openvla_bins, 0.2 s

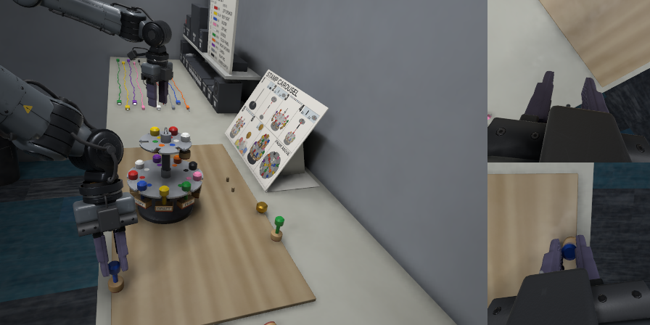R -233 183 587, 8 98 17, -86 15 -48, 20. L -281 -202 1072, -12 87 48, -47 37 -80, 40. Base. Camera 537, 11 -87 -48

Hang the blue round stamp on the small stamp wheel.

128 126 127 128 128 128 0 128 128 128 128 128 128 108 128 128 128
